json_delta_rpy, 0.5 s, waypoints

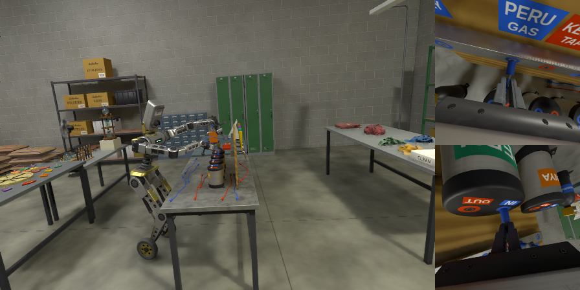R 574 255 949, 47 73 -50, -84 54 0, 5. L 612 417 1029, 49 13 -86, 26 -97 0, 8. Base. Camera 1360 -1930 1500, -33 92 -21, 94 32 -7

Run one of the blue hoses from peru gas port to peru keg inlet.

{"right": {"position": {"x": 0.2, "y": 0.3, "z": 0.1}, "rotation": {"roll": -0.7, "pitch": 0.6, "yaw": 0.2}, "grip": 0.06}, "left": {"position": {"x": 13.3, "y": 4.5, "z": 0.0}, "rotation": {"roll": 0.3, "pitch": -1.5, "yaw": 0.0}}, "base": {"forward": -0.4, "left": -0.1, "turn_left": 0.0}}
